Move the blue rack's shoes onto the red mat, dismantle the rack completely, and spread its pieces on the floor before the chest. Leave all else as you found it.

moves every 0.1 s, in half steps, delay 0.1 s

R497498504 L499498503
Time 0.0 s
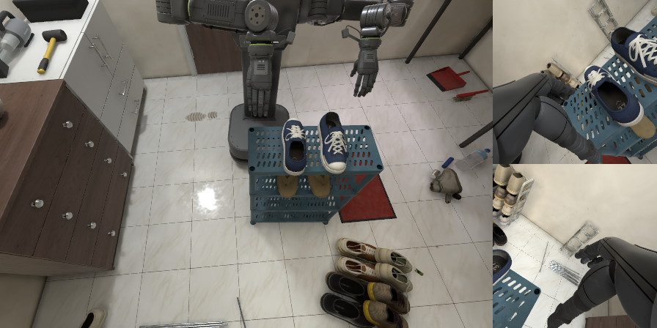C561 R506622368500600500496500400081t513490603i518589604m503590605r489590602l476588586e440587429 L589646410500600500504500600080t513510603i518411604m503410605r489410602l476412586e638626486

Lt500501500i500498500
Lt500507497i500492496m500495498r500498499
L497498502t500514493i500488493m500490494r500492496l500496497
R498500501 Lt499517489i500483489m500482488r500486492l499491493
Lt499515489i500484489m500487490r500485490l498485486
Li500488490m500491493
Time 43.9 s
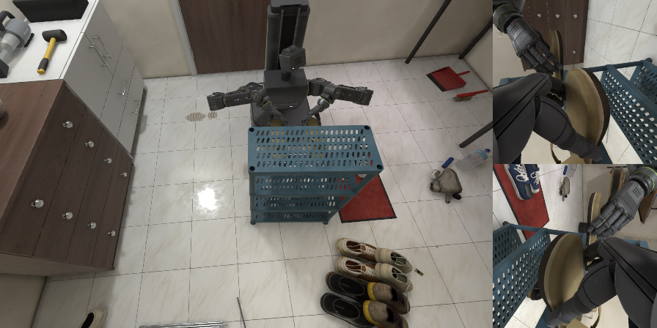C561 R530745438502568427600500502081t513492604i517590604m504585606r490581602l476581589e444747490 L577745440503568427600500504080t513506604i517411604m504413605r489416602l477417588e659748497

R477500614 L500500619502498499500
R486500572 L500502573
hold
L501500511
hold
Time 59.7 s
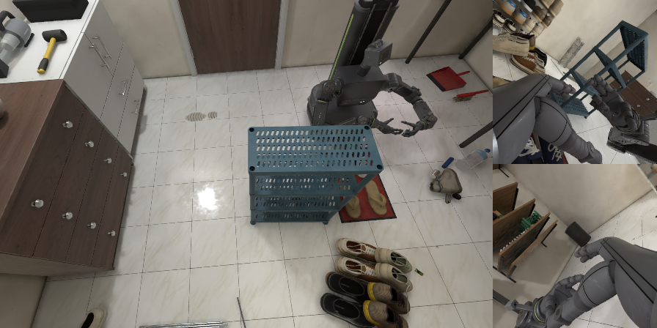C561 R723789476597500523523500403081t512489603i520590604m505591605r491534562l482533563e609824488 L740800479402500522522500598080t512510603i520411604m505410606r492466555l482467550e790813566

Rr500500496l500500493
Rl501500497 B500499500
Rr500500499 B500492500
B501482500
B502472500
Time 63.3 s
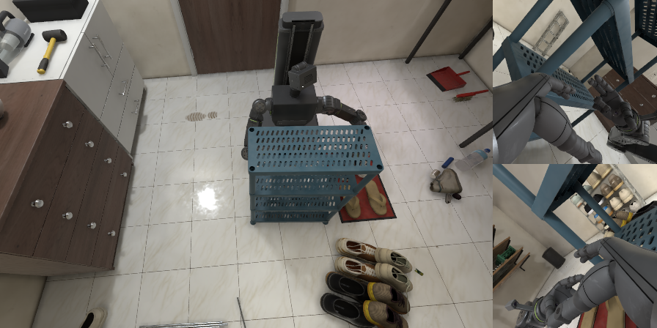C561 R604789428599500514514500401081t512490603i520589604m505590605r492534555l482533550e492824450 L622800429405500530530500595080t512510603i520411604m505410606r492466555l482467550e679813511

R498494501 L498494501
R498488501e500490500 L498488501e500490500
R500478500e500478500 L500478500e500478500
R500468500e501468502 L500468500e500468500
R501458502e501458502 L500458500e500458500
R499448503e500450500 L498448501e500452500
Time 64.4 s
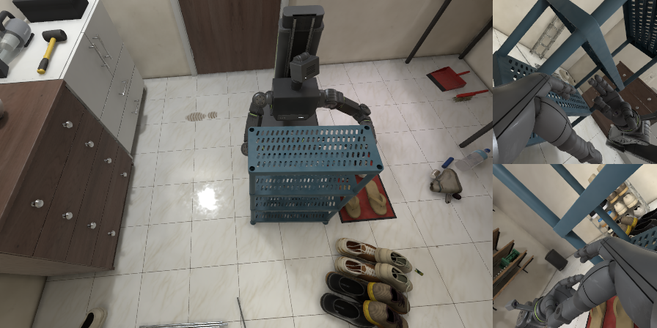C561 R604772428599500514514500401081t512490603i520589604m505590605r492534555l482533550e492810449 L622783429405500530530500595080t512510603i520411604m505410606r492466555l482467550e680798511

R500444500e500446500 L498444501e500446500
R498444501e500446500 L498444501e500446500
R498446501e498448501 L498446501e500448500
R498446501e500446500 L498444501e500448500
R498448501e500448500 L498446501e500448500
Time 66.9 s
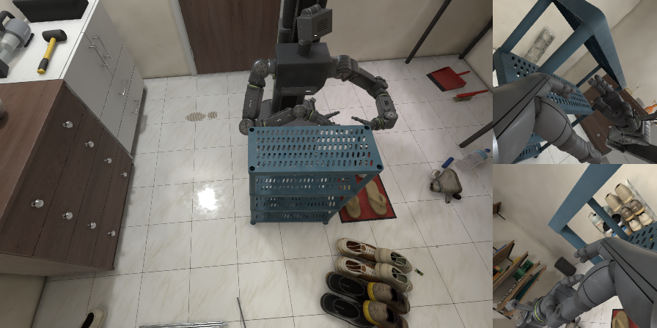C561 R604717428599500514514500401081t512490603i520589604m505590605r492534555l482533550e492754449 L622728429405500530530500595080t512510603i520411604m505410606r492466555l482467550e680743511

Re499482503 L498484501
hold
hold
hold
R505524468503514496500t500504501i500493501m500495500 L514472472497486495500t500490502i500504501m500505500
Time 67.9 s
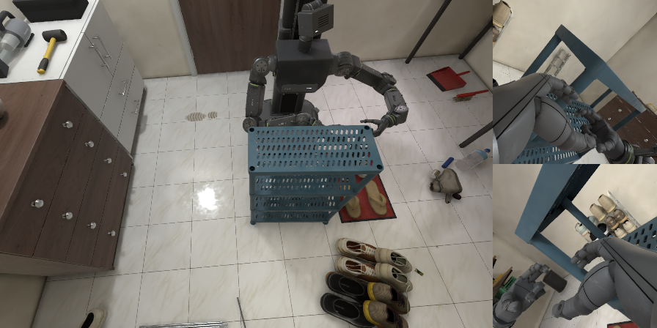C561 R607727412600498498498502400059t512503605i520574605m505576605r492534555l482533550e498758456 L628715414401508510510501599057t512494605i520425606m505423606r492466555l482467550e683732506

R530556423497498504500t500503500m500498500 L484464422500464512500i500503500m500504500
R550532454496492505500t501510500i500494500m500495500r500500499l500500499 L456482451502472515500t500492500i500500499m500500499
R566512479496492505500t500501500i500499500m500499500r500500501l500500499 L433492475t500499500i500501500m500502500
R571502492t501509500i500495500m500495500r500500499 L426496487t500494500i500503500m500504500
R553498500t500497500i500502500m501500500r500500501l500500501 L444498495t500502500i500501500m500501500
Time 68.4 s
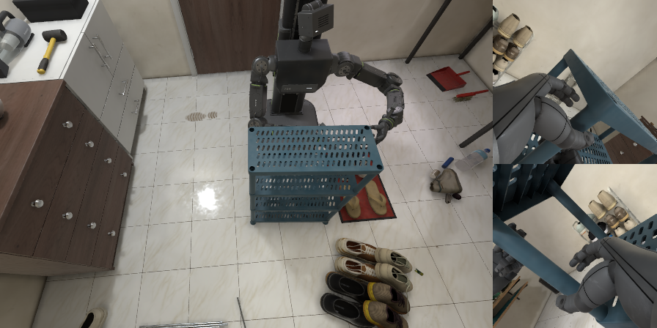C561 R616736400600500500500500400046t513511605i520569605m505571605r492534555l482533550e505756453 L622709400401501490490500599049t512490605i520429605m505429605r492466555l482467550e686725498

R529498502t500497500m501500500l500500501 L469498499
Rm500501500
hold
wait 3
R498496501
R497496502 L496498500
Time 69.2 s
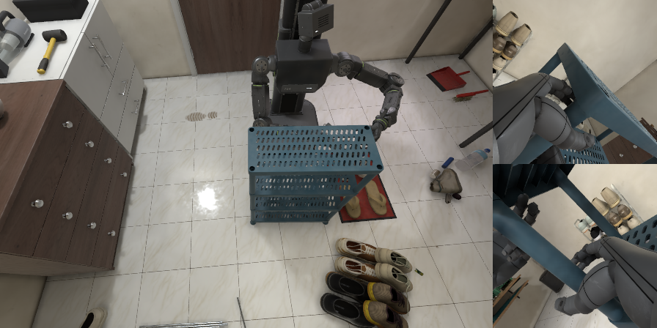C561 R621736400600500500500500400050t513508605i520570605m505570605r492534556l482533550e512756453 L617709399401500489489500599049t512491605i520430605m505429605r492466555l482467550e686724495

hold
hold
R498498501
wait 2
Rt500505500i500495500m500495500 Lr500500501
hold
Ri500495500m500495500
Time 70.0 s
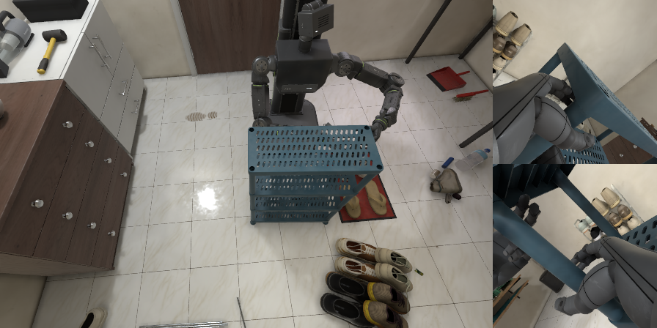C561 R621736400600500500500500400048t513509605i520570605m505570605r492534556l482533550e511756452 L616709399401500489489500599049t512491605i520430605m505429605r492466555l482467550e686723495

Rt500504500i500495500m500495500
Rt500504500i500495500m500495500
Rt500504500i500495500m500495500
Rt500504500i500495500m500495500
Rt500505500i500495500m500495500
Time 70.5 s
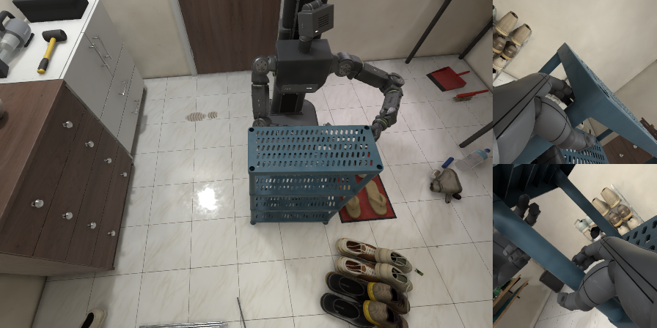C561 R621736400600500500500500400033t513515605i520561605m505561605r492534556l482533550e511756452 L616709399401500489489500599049t512491605i520430605m505429605r492467555l482467550e686723495

Rt500505500i500495500m500495500 Lr499499501
Rt500505500i500495500m500495500
Rt500505500i500495500m500495500
Rt500505500i500495500m500495500
Rt500505500i500495500m500495500 Lr500500501
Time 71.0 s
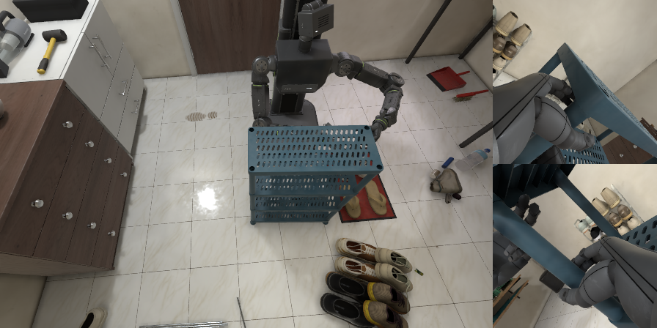C561 R621736400600500500500500400019t513522605i520554605m505554605r492534556l482533550e511756452 L616709399401500489489500599049t512491605i520430605m505429605r491466556l482467550e686723495

Rt500505500i500494500m500495500
Rt500501500i500499500m500497500
Rt501515495i498493497m500494497r500500499l500500499 Lr501500500
Rt503528487i497486493m499489493r500500497l500500498
Rt505537480i497481491m499484490l501500498
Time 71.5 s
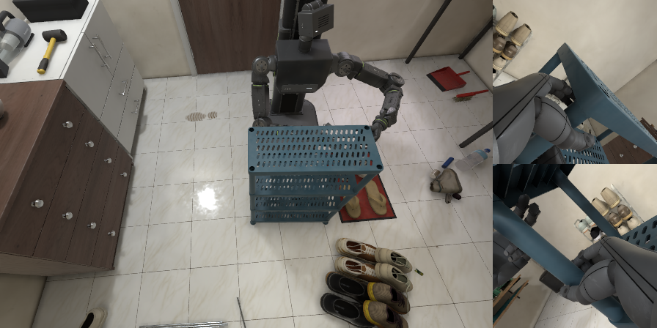C561 R621736400600500500500500400013t513525605i520551606m505550606r492534556l482533550e511756452 L616709399401500489489500599049t512491605i520430605m505429605r491466556l482467550e686723495

Rt504533482l501500498 L497490502
Rr500500498l501501498 L497478502e507476496
Rm501488493r500500498 L499466503e509468495
Rl500500498 L499460503e509468495
Rr500500498l500500498 L499462503
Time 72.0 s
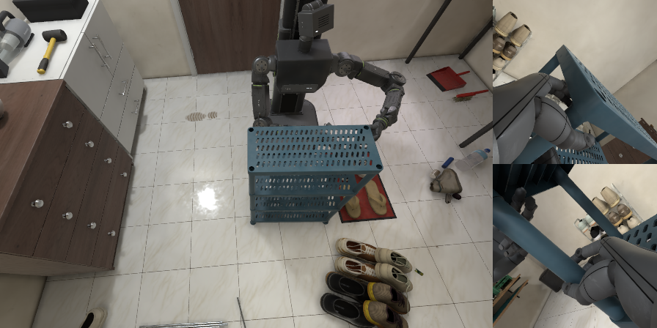C561 R622736400600500500500500400004t514530603i525547604m503545603r492535551l483534547e512755452 L616707399401500489489500599049t512491605i519430605m505429605r492466556l482467550e687720494

Li502499500
Ri492483493m503488493r500501498l500500498 L499486503i502499500
Li502500500
hold
Rt503530484m499489493r500500498l500501499 L498498501500500500500
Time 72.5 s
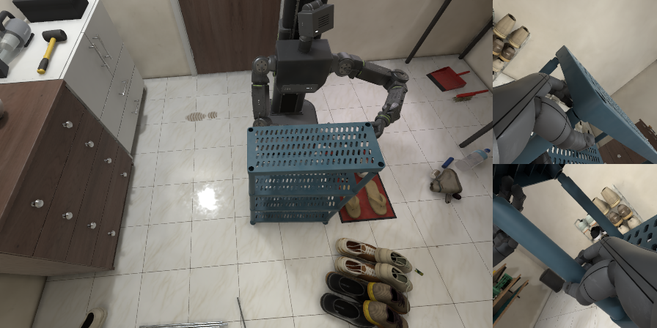C561 R622736400600500501501500400003t513531603i517548604m505545604r492536549l482533544e512756452 L616702399401500489489500599049t512491605i519429605m505429605r492466556l482467550e688717494

Li502500501
Rt502523489i502486494m499493496 Lt500504500i501497501m500497500
Rt501508497i501496499m499498499r500499500l500499500 L498504501t500509500i501490500m500492500
Rt500499500i499501500m500501500r500500501 L498512501t500514500i501483499m500486500
Ri497501500m500501500r500500501 L497518502t500515499i500482497m500485500
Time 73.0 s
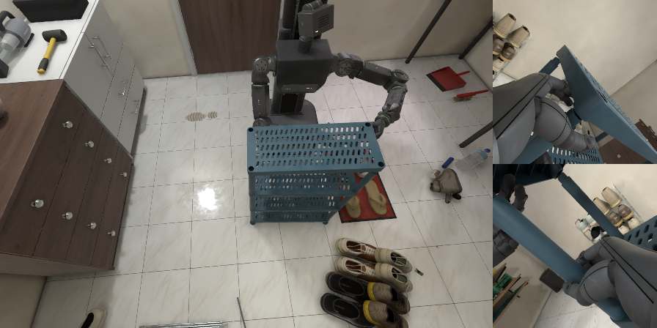C561 R622736400600501501501499400004t513530603i518548604m506545604r492536547l482534543e512755452 L616702399401500489489500599055t512495605i521426606m505426605r492466556l482467550e688717494

Rt500499500i498501500m500502500 L497520504i500486497
Rt500499500i499502500 L497522502i499492496
Rt500496500i499505500m500507500r500499501l501500501 L501522502i499500500
Rt500487501i501512501m500517500r500498503l500500503 L515520503i499503501
R491498500t500479500i501517500m500524499r500500503l500500502 L533514506i499505502
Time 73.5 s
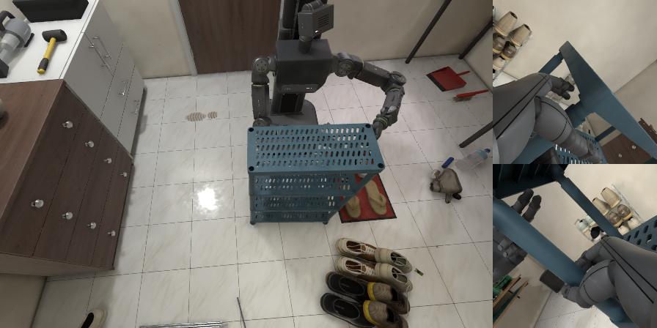C561 R621736400600500500500500400012t513526603i516552605m506549604r492536549l482533544e512756452 L616707399401500489489500599080t512509604i521407602m505412605r492466556l482467550e687721494

R463498500t500478500i501520500m500522500r500499505l500500504 L560508510498498501500
R432498501499498498500t500481500i502520499m500519500r500499504e430494498 L581498514497496502500
R412494506494492497500t500483500i503519500m500516501l501500503 L583478522486488503500
R414486514486484496500t500487500m500514501 L576456533474480503500
R433470531476476495500r500500501l500500501 L567432545466478501500
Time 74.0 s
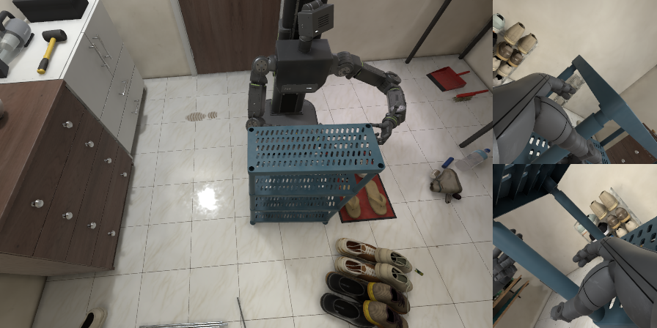C561 R612736400600500501501499400069t513498604i518580605m506580605r492534554l482533548e502755452 L629708401401499486486502599080t512509604i520411604m505412605r492466556l482467550e686726501

R452452550469472497500i501503499l500500501 L562412553460478495500
R469432568462472498500 L555400554459482489500
R479420576457474501500 L547394551458484482500e495512519
R479410581456476504500 L539394549459488480500e498502505
R476404580455480505500 L530398545459490475500
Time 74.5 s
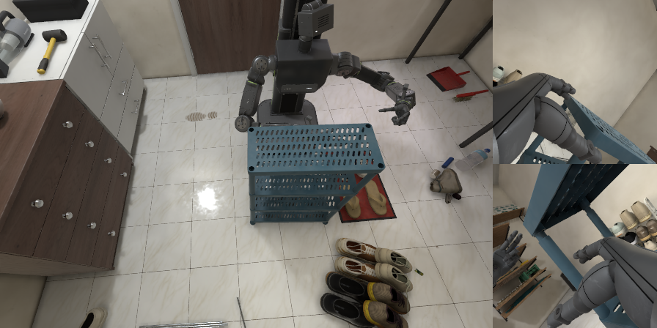C561 R602724412598502520520474406081t513490603i520587605m506588605r492534555l482533550e487748450 L643688412404499471472533590080t512509604i520411604m505412605r492466556l482467550e683733510

R466400574453482506500 L525404541461490471500
R456400568452484509500 L521412534463490470500
R441402558452488509500 L516420528465492469500
R429406549452490509500 L510426522466494468500
R415410536452492509500 L506436515467494466500
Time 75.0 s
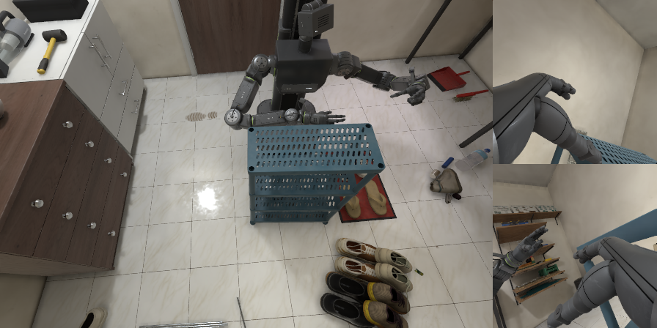C561 R594706426595515528531449420081t513490603i520587605m506588605r492534555l482533550e475732443 L648672418407509464476559577080t512509604i520411604m505412605r492466556l482467550e684731508

R404414524452494509500 L503444510469496465500
R391420511451496511500 L497452504469496465500e514464476
R381426500453498510500 L495460498469496465500
R375434490454498512500 L489470492471498464500
R370442481457500513500e420440591 L486478487472498463500
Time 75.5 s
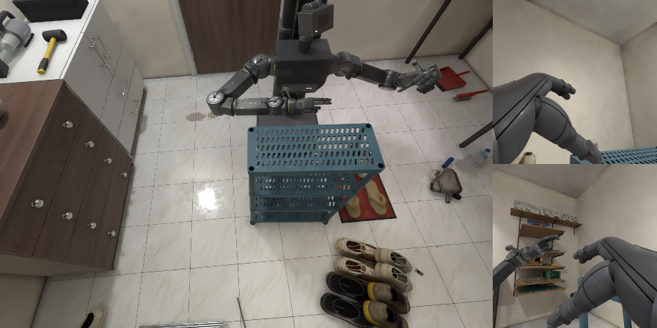C561 R571688430592532522539426445081t513490603i520587605m506588605r492534555l482533550e454709450 L649660419414525456494581558080t512509604i520411604m505412605r492466556l482467550e686724502

R370452472458502512500e436460586 L482486480471498461500
R369460466461502513500 L479494475471500461500
R367468460464504513500 L473504469473502460500
R369474454466504512500 L471512464474502462500
R369480450467506514500 L467524457476504461500e502466471
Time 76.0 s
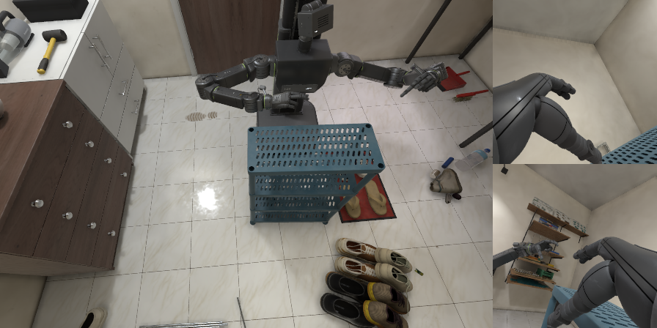C561 R547680423589544510544418465081t513490603i520587605m506588605r492534555l482533550e440700468 L645659415422537451516589542080t512509604i520411604m505412605r492466556l482467550e689716496

R371486446467506514500 L463532450476506461500
R373492441468506516500 L459542443476508461500
R376498434468506516500 L456552438477510460500
R380504430469508518500 L452564431479512459500
R383510426470510519500 L445572426479516459500
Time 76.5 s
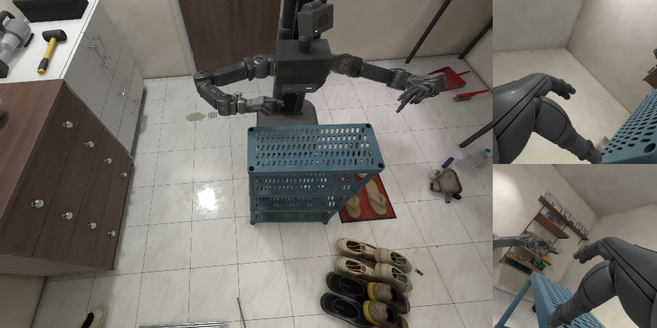C561 R517678409584554493553416485081t513490603i520587605m506588605r492534555l482533550e437698476 L637668402433551446546586523080t512509604i520412604m505412605r492466556l482467550e688711487

R390520422471510521500 L438580422483520461500
R398530417470512524500 L437584421488522463500
R416544412469514527500 L438584422495528466500
R437556409469516531500 L440580430501530469500
R475570415474516531500 L444572444503524477500
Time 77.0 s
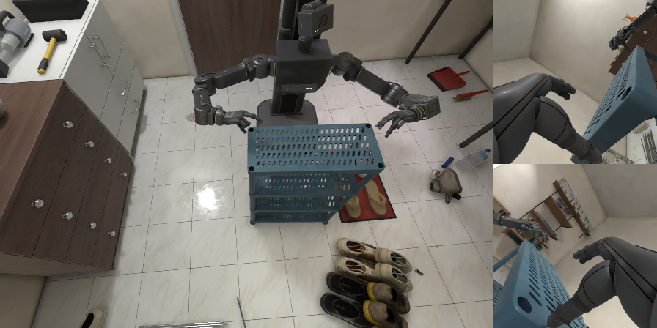C561 R495684391573563473565424498081t513490603i520586605m506588605r492534555l482533550e439698470 L625686385439563452570571505080t512509604i520412604m505412605r492466556l482467550e678717466

R510578428479516528500 L449562458506516485500e461502451
R535574444486512519500 L461546471e474510473
R543562458 L470534480e482510485
R534540474 L482520489
hold
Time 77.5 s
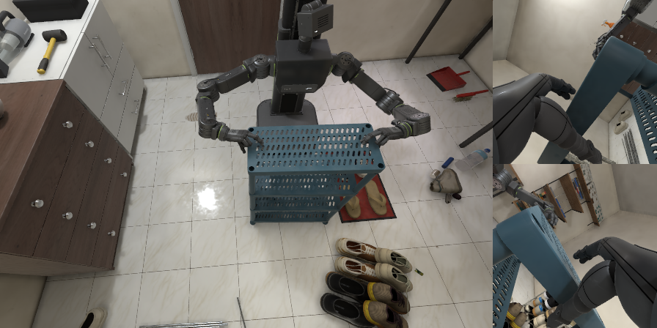C561 R498699377561569460575434500081t513490603i520586605m506588605r492534555l482533550e444700463 L616697377440569460576565500080t512509604i520412604m505412605r492466556l482467550e669718455

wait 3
Lr499501501
hold
hold
R501500502
hold
hold
R501498502
Lr501500501
hold
R500498500t500509501i500495500m500495500 L498498501499500498500t500491501i500509501m500506500
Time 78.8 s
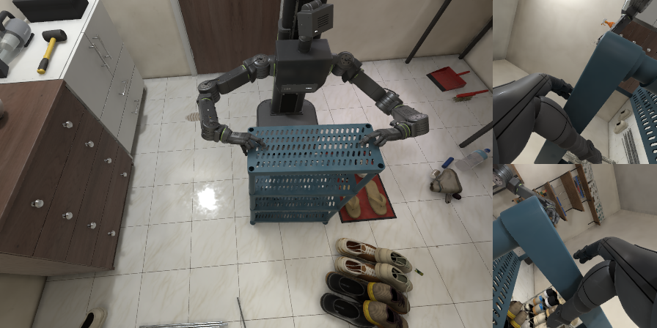C561 R499701376560569460575434500081t513490603i520587605m506588605r492534555l482533550e444701462 L615698377441569459576565500080t512509604i520412604m505412605r492466555l482467550e669718455

R497498499500500496500t500515501i500490500m500489500 L498492501500498496500t500486501i500515501m500511500
R497496499499500494500t500515501i500490500m500489500 L497490502500498496500t500486501i500514501m500512500r499500500
Rt500511500i500503499m500489500 Lt500489500i500499500m500512500
Rt500510500i500508499m500488500 Lt500502500m500512500
Rt499501500i500507500m500492500 L501496502t500496500i500505501m500501500
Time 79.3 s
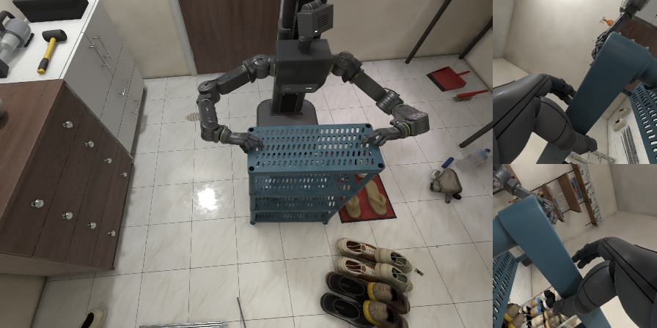C561 R499700376562567459574432500060t513505605i520581606m506575605r492534555l482533550e444702462 L615697376443571459577563501062t513497605i520419605m505424605r491466556l482467550e669717455

Rt500510499i500491500m500499499r500500499 Lt500485500i500512501m500506500r500500498l500500498
Rt500521498i499483501m500494499r500500497l500500498 Lt500490500i500509500m500501499
Rt501530495i499481500m500491498 Lm500502499r501500497
Rt501527495i499487500m500489498l501500498 Lm500503499l500499498
Rt501527495i500486500m500485498r500500498l501501498 Lt500492500i500506501m500504500r500499498
